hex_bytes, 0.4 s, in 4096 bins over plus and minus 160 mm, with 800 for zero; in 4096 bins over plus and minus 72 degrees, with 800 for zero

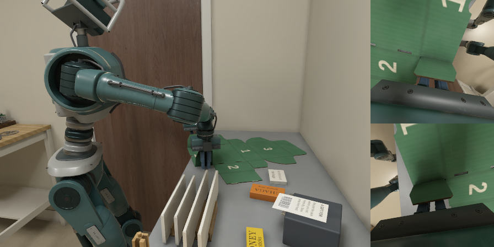R 65 420 903, 0 100 1, 99 0 14, 12. L 31 420 1166, 0 100 -2, -99 0 -14, 12. Base. Camera 434, -1 26 97, 100 4 0

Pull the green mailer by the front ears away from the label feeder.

8B47E880F8008007F9E4789482C8158008007F9E33800800800
